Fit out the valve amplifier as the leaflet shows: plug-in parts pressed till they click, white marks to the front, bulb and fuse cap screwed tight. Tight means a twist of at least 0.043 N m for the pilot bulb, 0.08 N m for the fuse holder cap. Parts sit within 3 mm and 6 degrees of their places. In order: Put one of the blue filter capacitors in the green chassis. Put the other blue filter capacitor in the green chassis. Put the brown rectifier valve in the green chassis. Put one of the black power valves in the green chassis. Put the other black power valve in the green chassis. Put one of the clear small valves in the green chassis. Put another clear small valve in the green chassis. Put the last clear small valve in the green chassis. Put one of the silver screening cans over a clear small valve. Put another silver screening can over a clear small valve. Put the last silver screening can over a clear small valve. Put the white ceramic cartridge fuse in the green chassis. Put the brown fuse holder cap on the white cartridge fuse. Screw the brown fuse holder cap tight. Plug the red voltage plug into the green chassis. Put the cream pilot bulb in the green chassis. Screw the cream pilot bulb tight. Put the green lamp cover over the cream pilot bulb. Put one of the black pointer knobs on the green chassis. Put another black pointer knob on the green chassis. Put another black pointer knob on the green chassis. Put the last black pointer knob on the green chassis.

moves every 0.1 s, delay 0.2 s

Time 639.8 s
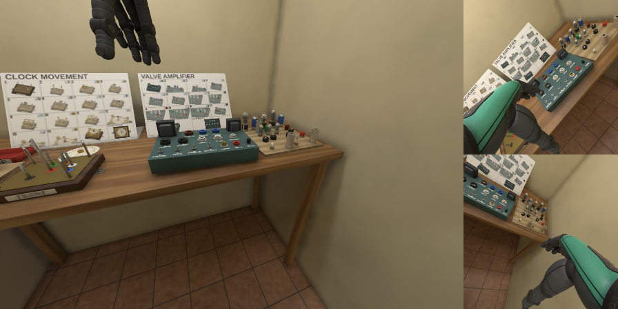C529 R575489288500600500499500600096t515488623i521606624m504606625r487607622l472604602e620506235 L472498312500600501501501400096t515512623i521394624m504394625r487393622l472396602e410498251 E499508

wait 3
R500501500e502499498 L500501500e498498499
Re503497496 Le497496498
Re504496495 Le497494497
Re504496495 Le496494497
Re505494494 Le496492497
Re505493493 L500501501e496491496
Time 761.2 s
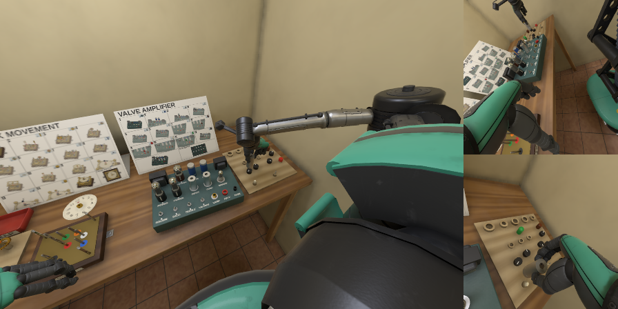C544 R523612359500600502555498583020t515529624i523565625m506565625r490542556l478541551e592541319 L411610251500600501438500422096t515512623i521394624m504394625r487393622l472396602e399541153 E463542

R452489486t502527490i498485495m499486494
R462496489
R473506492
R484508495
R493505498
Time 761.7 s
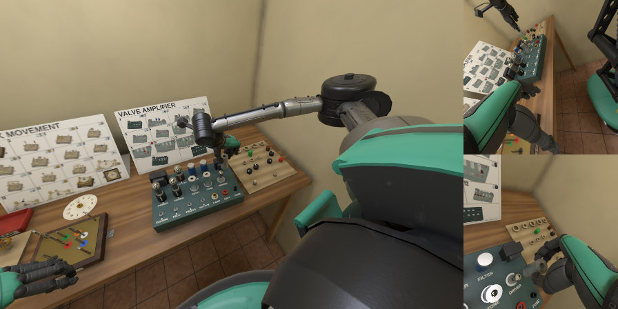C544 R498606352501600502555498583020t515530624i524565625m506564625r490542556l478541551e568540331 L411610251500600501438500422096t515512623i521394624m504394625r487393622l472396602e399541153 E463542

hold
hold
hold
hold
R500503498501500500500
R501507497502500499500
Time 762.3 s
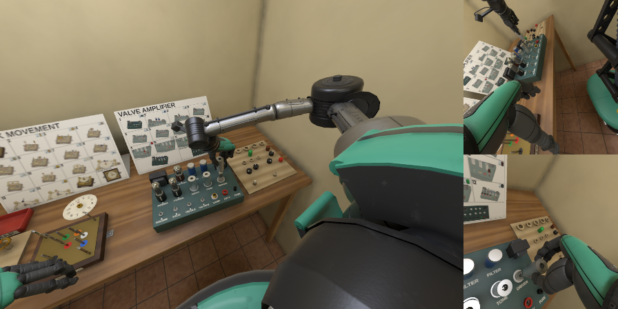C544 R495608352500600501555499583020t515530624i524565625m505564625r490542556l478541551e564541332 L411610251500600501438500422096t515512623i521394624m504394625r487393622l472396602e399541153 E463542

R501515498
R500522500
R500527500
R500526500
R500518500
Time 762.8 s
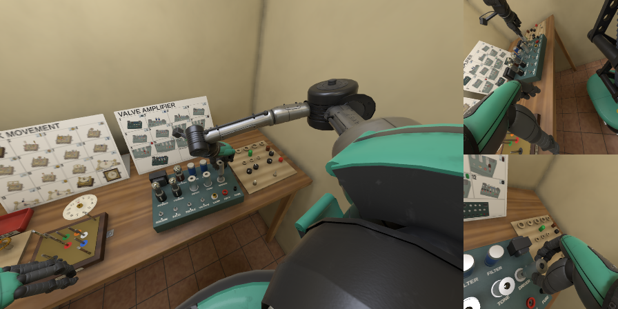C544 R496614351501600503555497583020t515530624i524565625m505564625r490542556l478541551e562543332 L411610251500600501438500422096t515512623i521394624m504394625r487393622l472396602e399541153 E463542

R500511500
R500509500e497499501
R500509500e497499501
R500509500e498503500
R501511499
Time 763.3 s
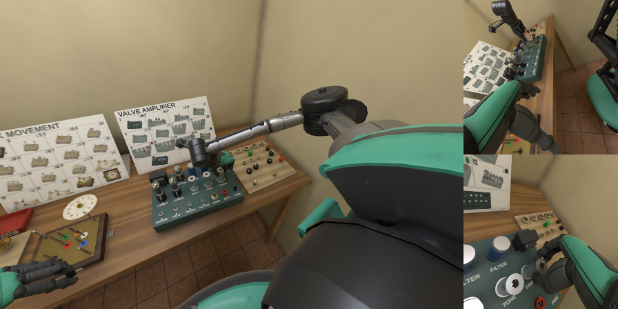C544 R496624351501600503555497583020t515530624i524565625m505564625r490542556l478541551e560546332 L411610251500600501438500422096t515512623i521394624m504394625r487393622l472396602e399541153 E463542

R501511500t503528489i497484495
hold
Rt504530488i498485495
hold
hold
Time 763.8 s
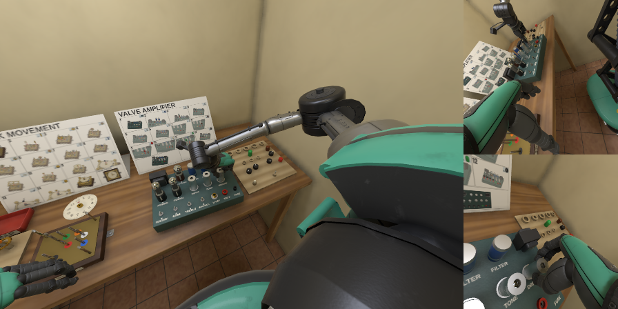C543 R495625352501600504555496583019t514530624i524564625m505564624r490542556l478541551e559547333 L411610251500600501438501422096t515512623i521394624m504394625r487393622l472396602e399541154 E463542

R501503500
R501498500
R500498500
hold
hold
Rt503522492i497489496m500490496
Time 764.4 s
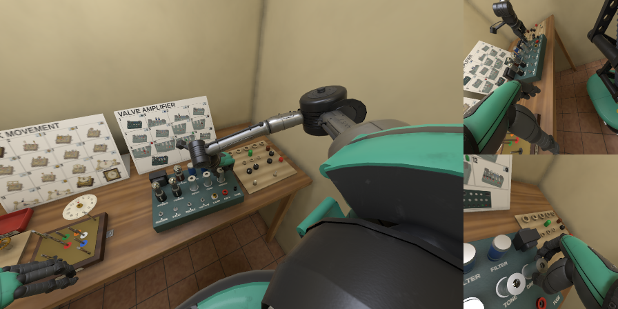C544 R496624351501600503555497583019t514530624i525564625m505564624r490542556l478541551e560547332 L411610251500600501438500422096t515512623i521394624m504394625r487393622l472396602e399541153 E463542

R500500500t501508498i499496499m500496499
Rt500499500i501500500m500501500
Rt500499500i500501500m500501500
Rt500499500i500502500m500502500
Rt500498500i500502500m500502500
Rt500494500i500505500m500506500r500499501l500499501
Ri499505500m501506500r501497503l500499504
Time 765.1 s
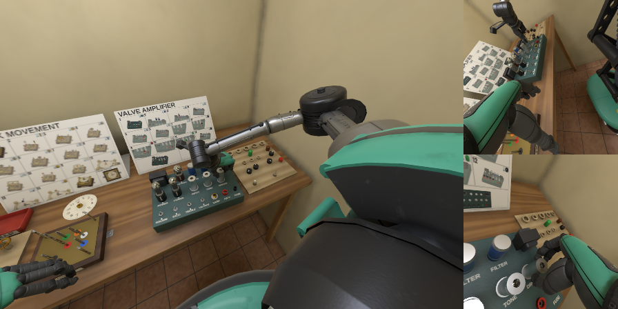C544 R496624351501600503555497583025t515527624i525567625m505567625r490542556l478541551e560547332 L411610251500600501438500422096t515512623i521394624m504394625r487393622l472396602e399541153 E463542

Ri499503500m501503500r500498506l500499503
R500499500i499501500l501499506
R500491500t501500500r500500503l501499504
R500481500r500500502l501499504
R500476500r500500502
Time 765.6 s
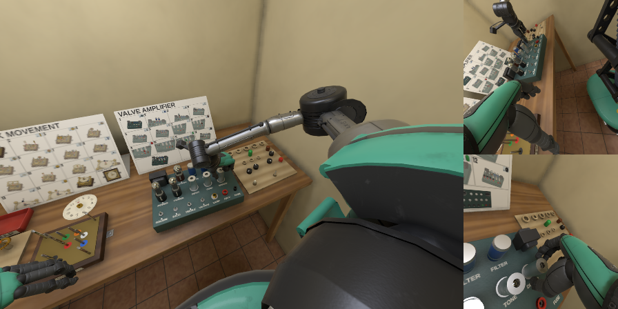C544 R496624351501600503555497583035t514521624i524572625m506572625r490540562l478540557e560547332 L411610251500600501438500422096t515512623i521394624m504394625r487393622l472396602e399541153 E463542

R499478500r500500502
R500486501r500500502
hold
R500499500
hold
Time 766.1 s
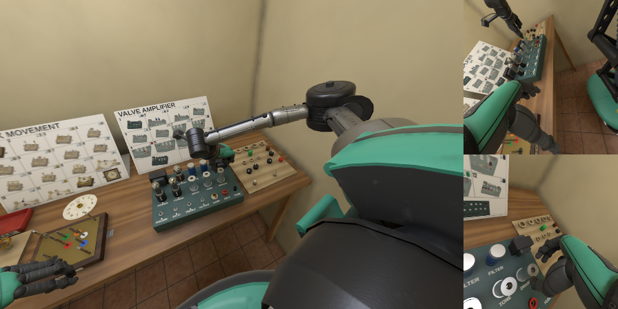C544 R495615351501600503555497583035t515522624i524572625m506572625r490540565l479539560e562544332 L411610251500600501438500422096t515512623i521394624m504394625r487393622l472396602e399541153 E463542

hold
Rt500497501i499505501m500496498
Rt500486502i497516502m499484488
Rt500475501i494526500m499473468
Rt500472498i493525497m500479459
Rt500480497i495517496m501491467
Rm501498486
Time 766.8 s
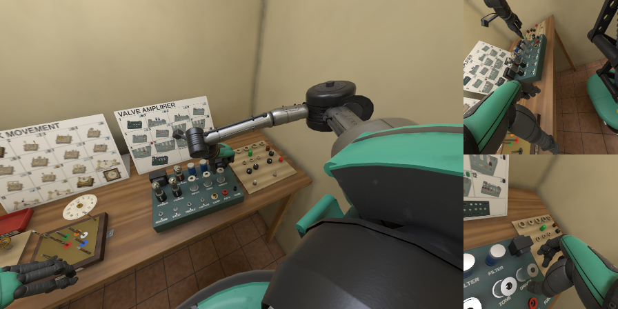C544 R495615351501600503555497583049t515507626i521589627m505553609r490540566l479539560e562544332 L411610251500600501438500422096t515512623i521394624m504394625r487393622l472396602e399541153 E463542

Rt500497499m500499494
Rm500500497
hold
hold
hold
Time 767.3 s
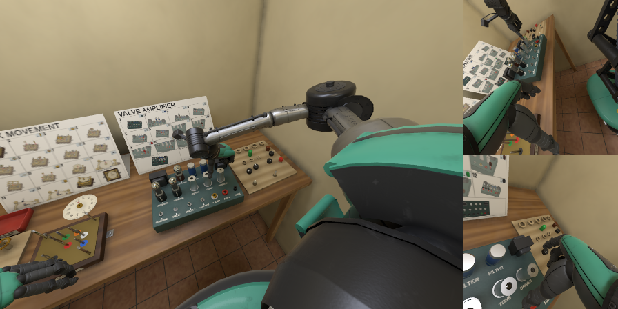C544 R495615351501600503555497583072t515488623i516606623m506543575r490540566l479539560e562544332 L411610251500600501438500422096t515512623i521394624m504394625r487393622l472396602e399541153 E463542

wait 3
R509495502t500510501i499487502
R519491504500501500500t500516501i499482502e520493496
R531495507t500515501i500484501e529494492
R540504510499501500500t500513500i500488500e537498488
R550511513499502500500t500513500i500488500e544499483
R557517515499503500500t500513500i500488500
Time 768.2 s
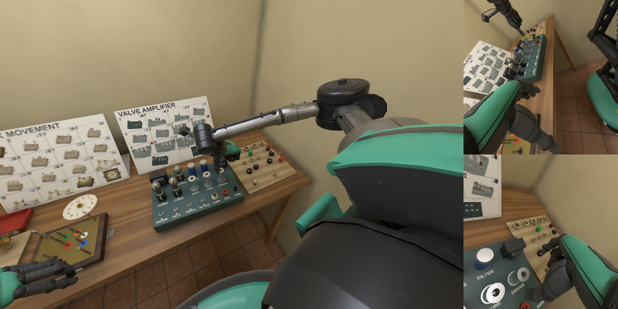C544 R502613353501600503556497583049t515502624i515589625m506543575r490540566l479539560e570542331 L411610251500600501438500422096t515512623i521394624m504394625r487393622l472396602e399541153 E463542

R560518516500503501500t500511500i500488500
R562519516500503500500t500509500i500488500
R562519515500503500500t500509500i500489500
R559520514t500509500i500495500
R553520513500502500500t500502499i500496499
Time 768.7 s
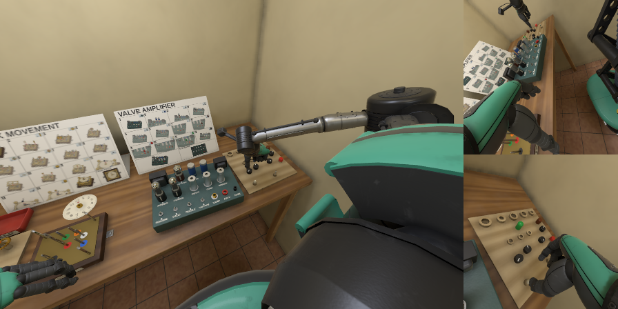C544 R532621360501600502559498580021t515520624i515570626m506543574r490540566l479539560e593542318 L411610251500600501438500422096t515512623i521394624m504394625r487393622l472396602e399541153 E463542

R545520511500502500500t501514496i502483495m500500498r500501499l500501498
R532521509t500503500i500499500m500501500r500500501l500501500
R521521505500501500500r500500501l500500501
R511513503t500501500i500501500m500500501l500500501
Rt501514496i502485495m500499497r500500497l500500498
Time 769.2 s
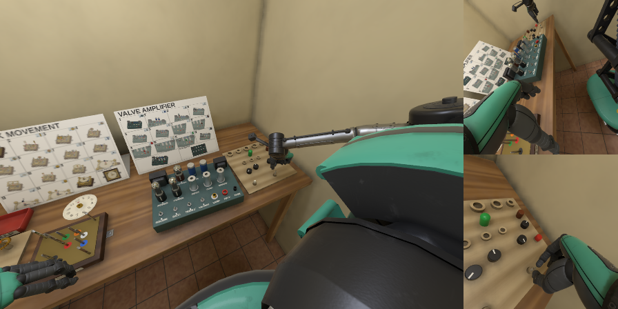C544 R557632366501600501562499579000t516534623i516555623m506544573r490540565l479540559e605542307 L411610251500600501438500422096t515512623i521394624m504394625r487393622l472396602e399541153 E463542

R500500500t500499501i500503501m500499500r500501500l501500500
Rm500500501r500500501
Ri498510503
hold
R499502500
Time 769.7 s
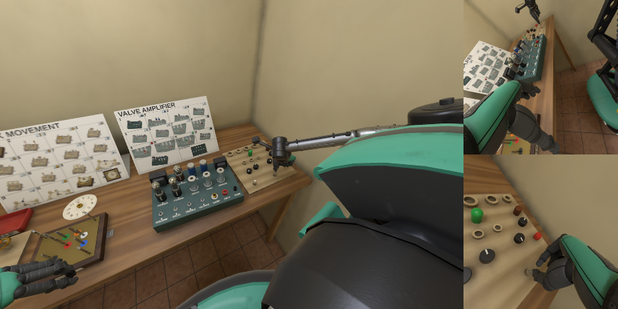C544 R560635367501600501562499578003t515534624i516560625m506543574r490540566l479539559e605542307 L411610251500600501438500422096t515512623i521394624m504394625r487393622l472396602e399541153 E463542

R499506499
R500510499
R500513499
R500512500
hold
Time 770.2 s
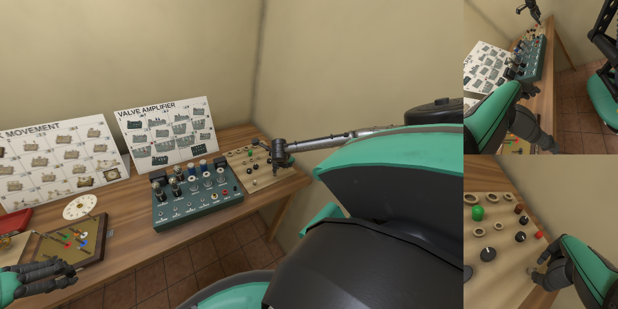C544 R560637367501600501562499578007t515531625i515563626m506544574r490540566l479539560e604543308 L411610251500600501438500422096t515512623i521394624m504394625r487393622l472396602e399541153 E463542

hold
hold
Rt500504500i501496500
R500500500t500507500i501494500
Ri501494500
Rt500506500i501494500
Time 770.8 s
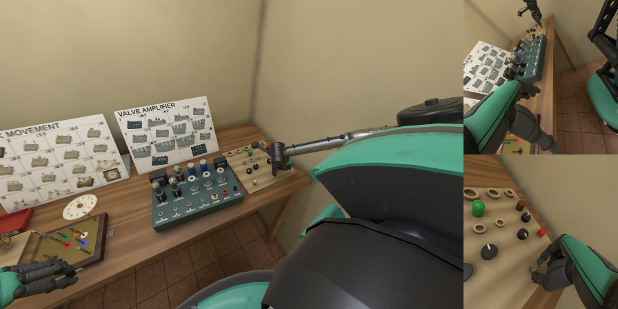C544 R560640367501600501562499578006t515532625i515562626m506544574r490540566l479539560e603543309 L411610251500600501438500422096t515512623i521394624m504394625r487393622l472396602e399541153 E463542

Rt500505500i501494500
Rt500502499i500496499
Rt500506497i500493497m500500498r500500498l500500499
Rt501508497i501492497m500500497r500500497l500500497
R500498500t501510497i501492497m500500497r500500497
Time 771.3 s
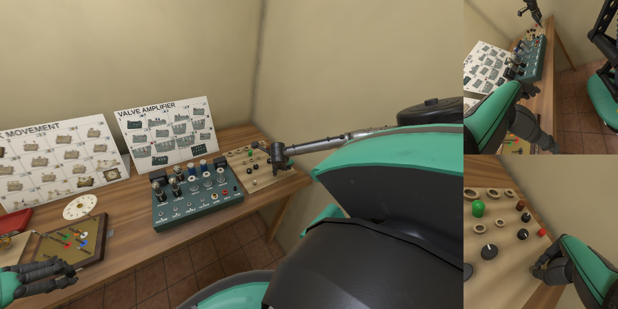C544 R560640367501600501562499578000t515538625i516556627m506544574r490540566l479539560e603543309 L411610251500600501438500422096t515512623i521394624m504394625r487393622l472396602e399541153 E463542

R500491500m500500497r500500497l501500497
R498483499t501508498m500500497r500500497
R490478494500501500500m500500497r500500497l500500498
R479476487500502500500m500500497r500500497l500500498
R466478480500505500500
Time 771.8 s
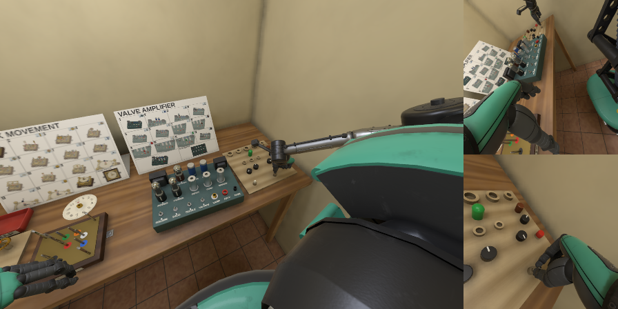C544 R559637367501600501562499578000t515539624i516555626m506544570r490540562l479539556e604543308 L411610251500600501438500422096t515512623i521394624m504394625r487393622l472396602e399541153 E463542

R457481475500507500500m500500497r500501498l500501498
R449483471499509500500e471503529
R445483469499510500500e461500534
R445484469500509499500r499502499l500501499
R448486469500509499500
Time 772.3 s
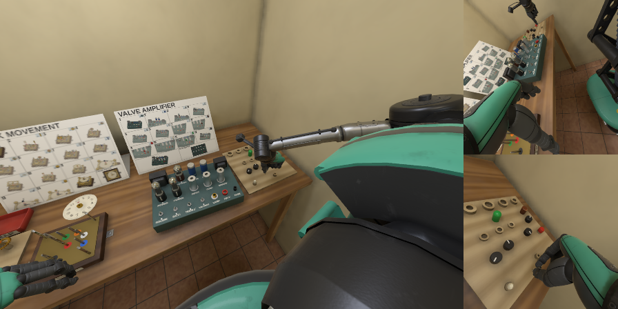C544 R541626356500600501570499572000t515539625i516555626m506544565r490540558l479540553e598543314 L411610251500600501438500422096t515512623i521394624m504394625r487393622l472396602e399541153 E463542

R453491472499508500500
R460495476499506500500
R470503482499504500500
R480509488
R490508494
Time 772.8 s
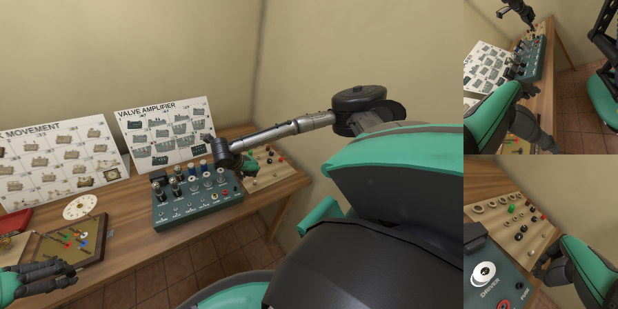C544 R516620342500600502579499561000t515539625i516555626m506544565r490542557l478541552e575545329 L411610251500600501438500422096t515512623i521394624m504394625r487393622l472396602e399541153 E463542

hold
hold
hold
R499503501500500498500
R498507501500500496500
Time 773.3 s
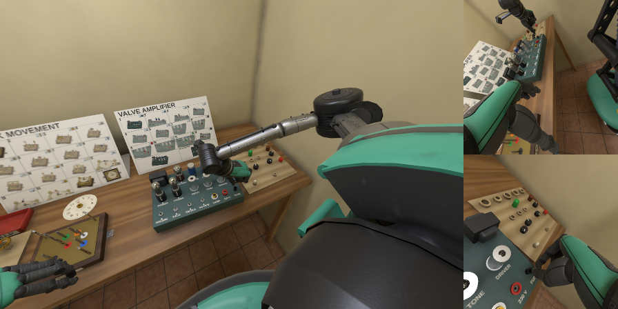C544 R510623338501600501580499560000t515539625i516555626m506544565r490542557l478541552e568547330 L411610251500600501438500422096t515512623i521394624m504394625r487393622l472396602e399541153 E463542

R499508501e490502502
R500508501e494500501
R500510500500500500500
R501512499
R501508500
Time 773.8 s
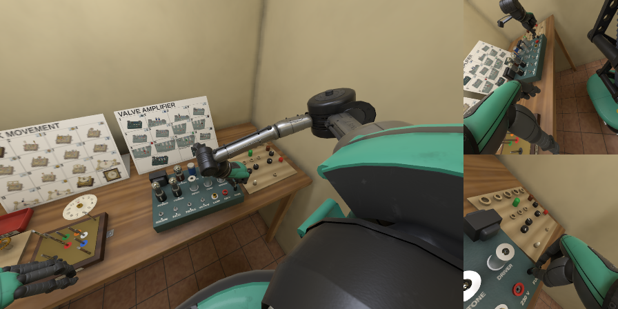C544 R510626339504600501580496560000t515539625i516555626m506544565r490542557l478541552e565548331 L411610251500600501438500422096t515512623i521394624m504394625r487393622l472396602e399541153 E463542

R500503500
hold
hold
R500499500t502506498i501494498
Rt500502499i500498499
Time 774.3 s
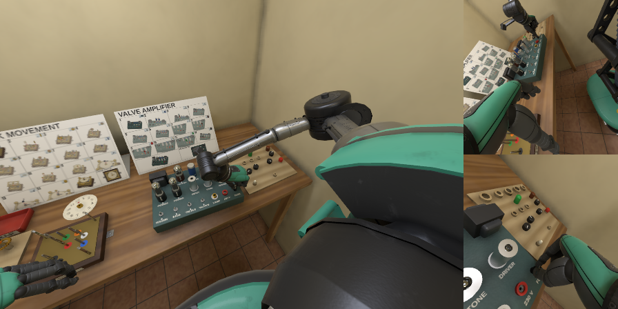C544 R510630339504600501580496560000t515539625i516555626m506544565r490542557l478541552e564549331 L411610251500600501438500422096t515512623i521394624m504394625r487393622l472396602e399541153 E463542

R500499500t500499500i500501500
R500499500t500499500i500501500
Rt500498500i500502500
Rt500498500i500502500
Rt500496500i499504500m500500501r500499501l500499501
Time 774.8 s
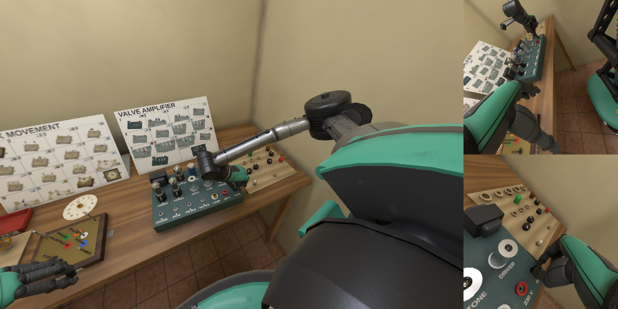C544 R510629339504600501580496560000t515537625i516556626m506544565r490542557l478541552e564549331 L411610251500600501438500422096t515512623i521394624m504394625r487393622l472396602e399541153 E463542

Rm500499505r500500502l501498503
Rt500498500r501497504l501498503
R500498500m500501504r500499506l501499505
R500488500m500501504l500500504
R500479500m500500502r500501503
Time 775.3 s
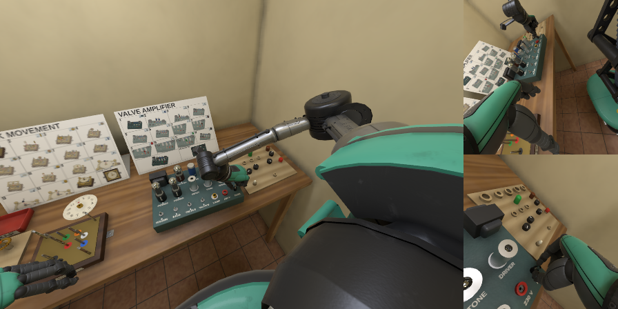C544 R510629339504600501580496560004t515533625i515560626m506543569r490541560l479539554e564549331 L411610251500600501438500422096t515512623i521394624m504394625r487393622l472396602e399541153 E463542

R500483500m500500502r500500502l500500502
Rm500500502
R500499500
hold
hold
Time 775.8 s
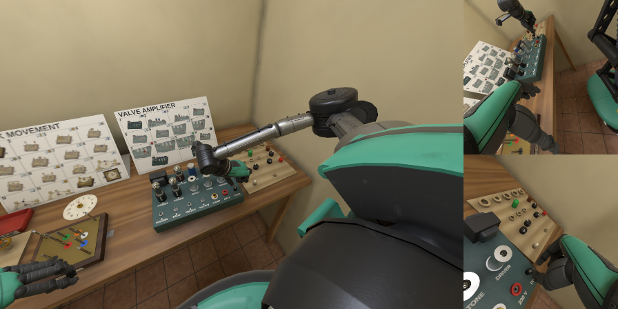C544 R510623339504600501580496560004t515533625i515560626m506544574r490540566l479539559e566547331 L411610251500600501438500422096t515512623i521394624m504394625r487393622l472396602e399541153 E463542

Rt500496501i500507501m499500504
Rt500482502i499521502m499502520
Rt500467501i504533501m498522542
Rt500462498i505533498m498554543
Rt501473496i506524496m500552526
Ri505512497m502538506
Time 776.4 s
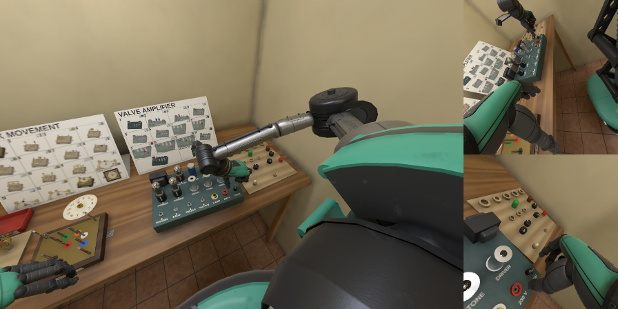C544 R510623339504600501580496560049t515508627i517589628m504556610r490540566l479539560e566547331 L411610251500600501438500422096t515512623i521394624m504394625r487393622l472396602e399541153 E463542

Rm502516500
hold
Ri501500500
R501499501t500507501i501497501m500497500
R504494506t500513501i500492501m500491500
R508489513t499515501i500488501m500488500
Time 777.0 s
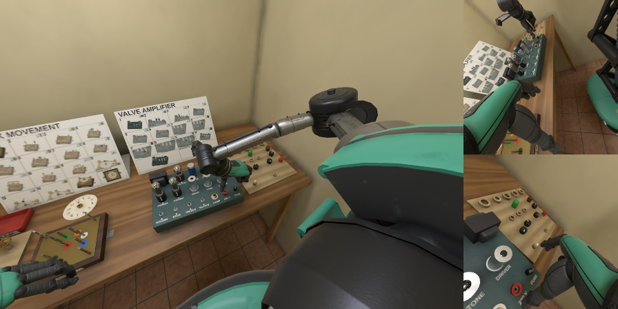C544 R510623339504600501580496560096t515488623i523606624m506606625r490540566l479539560e566547331 L411610251500600501438500422096t515512623i521394624m504394625r487393622l472396602e399541153 E463542

R515490523t499513500i500488500m500488500
R521495532500500501500t500513500i500489500m500488500
R527502540t500514500i500489500m500488500
R530506546t500514500i500489500m500488500e524495491
R533508550500500501500t500511500i500489500m500488500e519494492
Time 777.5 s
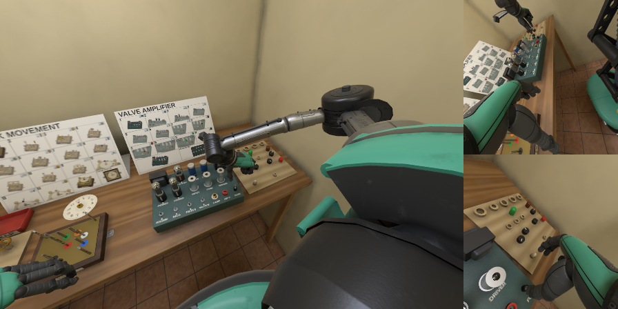C544 R516620348504600501580497559066t515508624i524589626m506589625r490540566l479539560e573545329 L411610251500600501438500422096t515512623i521394624m504394625r487393622l472396602e399541153 E463542

R534508553t500502500i500488500m500488500
R535509553501500501500t500502500i500494500m500495500
R535509553t500498500i500499500
R535509553501500501500t500505499i500498499m500498499r500500499l500500499
R535509553t500501500i500498500m500498500r500500501l501500500
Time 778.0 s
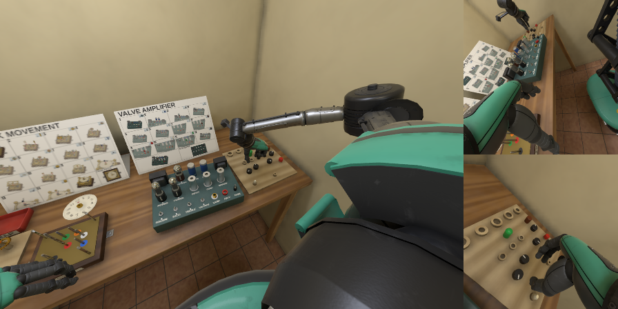C544 R533624373502600500580498559035t515521624i524572626m506571626r490540566l479539560e582543325 L411610251500600501438500422096t515512623i521394624m504394625r487393622l472396602e399541153 E463542

R534509552t500502500i500498500m500498500r500500501
R532509550501500501500t501505499i500496499m500497499r500500498l500500498e488503506
R528511544t500501500i500499500m501500500r500499500l500500501e484504507
R523512538r500500501l500500501e482507507
R517516527e482510506
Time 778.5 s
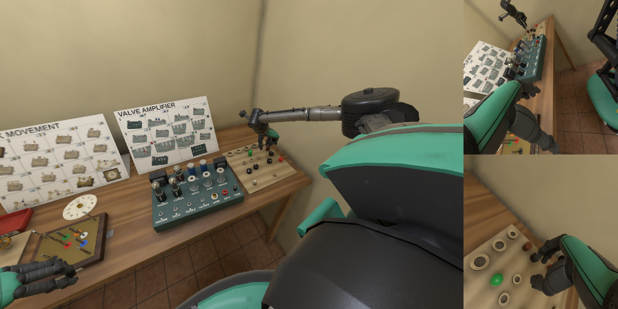C544 R551629400501600499580499559029t515525624i524569625m506569625r490540565l479539559e580545326 L411610251500600501438500422096t515512623i521394624m504394625r487393622l472396602e399541153 E463542

R511518518
R505511509t500499500
R500505503
hold
R499500499501500500500
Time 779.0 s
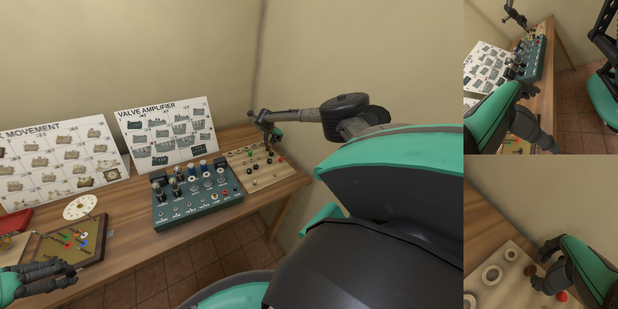C544 R560636413501600500580499559030t515524624i524569625m507570625r490540566l479539560e572549329 L411610251500600501438500422096t515512623i521394624m504394625r487393622l472396602e399541153 E463542

hold
hold
R500504500
R499508500
R499514500
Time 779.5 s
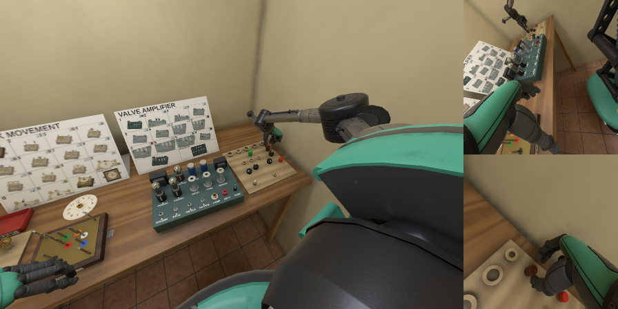C544 R560636413501600501580499559031t515524624i524569625m507570625r490540566l479539560e572550329 L411610251500600501438500422096t515512623i521394624m504394625r487393622l472396602e399541153 E463542

R500516500
R500512500
hold
hold
hold
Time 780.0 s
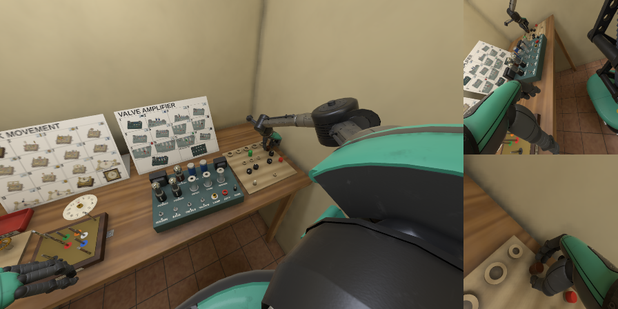C544 R559642413501600501580499560031t515524624i524569625m507570625r490540566l479539560e569553329 L411610251500600501438500422096t515512623i521394624m504394625r487393622l472396602e399541153 E463542

Rt500505500i500494500m500494500
Rt500511500i500490500m500489500
Rt500505499i500498499m499498499r500500499l500500499
Rt500499500i500498500m499499500l500500499
Rt500502499i500498499m500497499
Rt501510498i499493499m500492498r500500498l500500499
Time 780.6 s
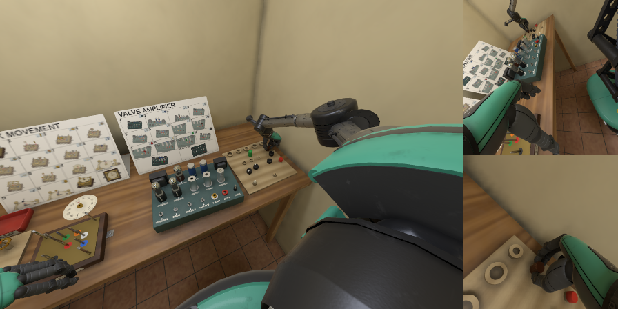C544 R559642413501600501580499559019t515530624i524563625m506564625r490540566l479539559e569553329 L411610251500600501438500422096t515512623i521394624m504394625r487393622l472396602e399541153 E463542

Rt502519494i499490497m500490496r500500497l501500497
Rt502520493i498490497m499490496r500500497
R500495499r500500497l501501497
R498488496i498491497m499490496r500500497
R493482489500499500500t501518494r500500497l500500498
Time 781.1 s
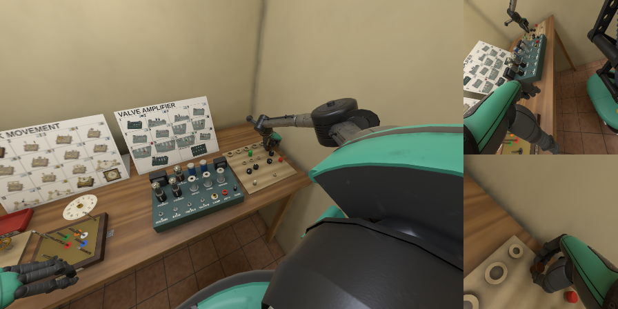C544 R559642413501600501580499560014t515532623i524560625m506562625r490540562l479539556e569553329 L411610251500600501438500422096t515512623i521394624m504394625r487393622l472396602e399541153 E463542

R487481479500497500500r500501497l500500498
R481482469500495500500
R474483459500493500500r500501498l500501498
R469484452499491500500e524487489
R466485446499490500500e520489490
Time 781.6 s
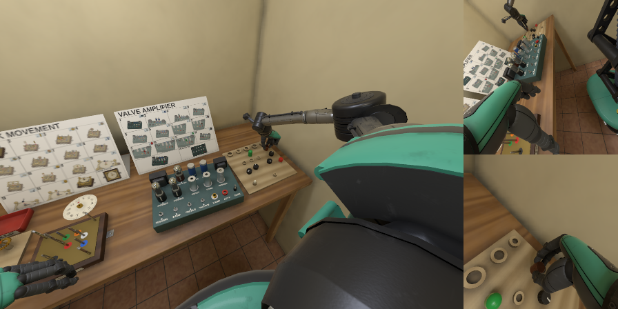C544 R553634403501600502577498563013t515532623i523560625m505561625r490541558l479540553e578548327 L411610251500600501438500422096t515512623i521394624m504394625r487393622l472396602e399541153 E463542

R464485444499490500500r499501499l500501499
R464485443499490500500
R464485443499489500500
R464485442499489500500r500501499
R464486443499489500500
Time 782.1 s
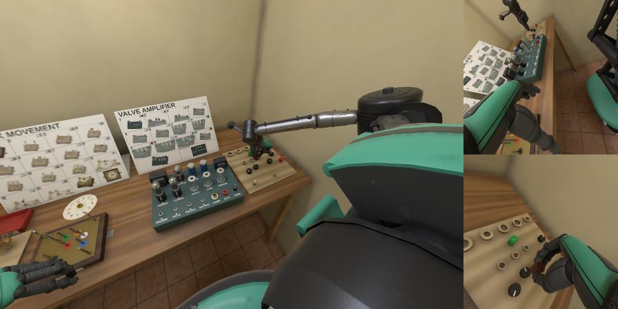C544 R535625375501600502565498576013t515532623i523560625m505561625r490542557l478542551e588543322 L411610251500600501438500422096t515512623i521394624m504394625r487393622l472396602e399541153 E463542

R465487445499490500500e490498507
R468489450499491500500e484497510
R472493456499493500500
R477500465499495500500
R484508475
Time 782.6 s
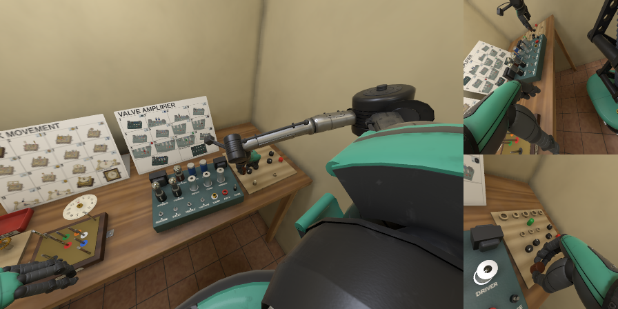C544 R517618348500600502550498586013t515532623i523560625m505561625r490542556l478542551e585543324 L411610251500600501438500422096t515512623i521394624m504394625r487393622l472396602e399541153 E463542

R490510485
hold
hold
R501500500499500500500
hold
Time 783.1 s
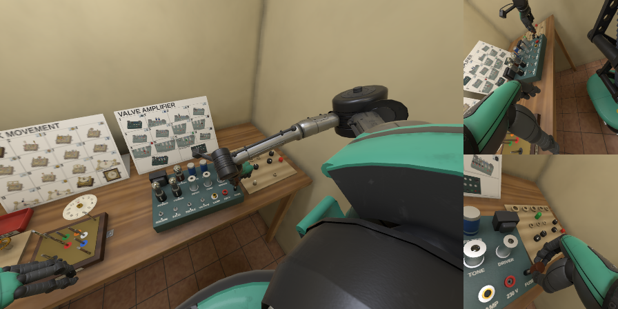C544 R511621339500600502548498588013t515532623i523560625m505561625r490542556l478542551e577545327 L411610251500600501438500422096t515512623i521394624m504394625r487393622l472396602e399541153 E463542

hold
R499502500501500500500
R498504499503500500500
R498506499
R499508499
